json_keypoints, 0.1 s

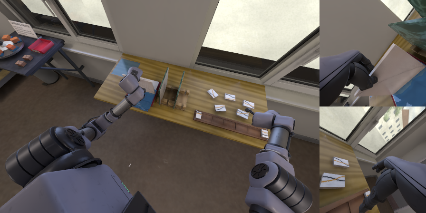R 806 -288 150, 24 -27 -93, 88 -34 32, 96, tips 15 -12 123, 26 105 124, 5 106 125, -16 106 122, -40 102 103. L 443 474 226, 6 43 -90, -89 -38 -24, 4, tips 15 -39 123, 21 -58 125, 5 -58 124, -12 -43 56, -28 -40 51. Base. Camera 204 41 797, 31 29 -91, 68 -73 0
{"right": {"points": [777.3, -256.2, 262.0, 754.3, -268.4, 131.3, 856.9, -307.8, 168.4], "thumb": [15.0, -12.1, 123.1], "index": [25.9, 105.4, 124.4], "middle": [5.0, 106.3, 125.3], "ring": [-16.1, 106.2, 121.7], "little": [-39.7, 102.0, 103.2]}, "left": {"points": [435.4, 423.0, 334.1, 432.5, 469.6, 223.0, 453.8, 478.7, 228.8], "thumb": [15.1, -38.8, 122.6], "index": [21.4, -57.8, 124.9], "middle": [5.0, -57.6, 123.7], "ring": [-11.8, -43.3, 55.9], "little": [-27.8, -40.2, 51.2]}, "base": [0.0, 0.0, 0.000]}

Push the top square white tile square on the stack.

{"right": {"points": [777.6, -255.9, 262.5, 754.8, -268.2, 131.7, 857.3, -307.6, 169.0]}, "left": {"points": [395.6, 405.8, 322.6, 409.1, 459.4, 215.6, 426.6, 466.8, 223.5], "thumb": [18.5, -67.9, 107.7], "index": [20.4, -39.6, 116.8], "middle": [5.0, -42.2, 114.8], "ring": [-11.7, -43.4, 55.9], "little": [-27.5, -40.3, 51.1]}, "base": [-0.1, -0.1, 0.000]}
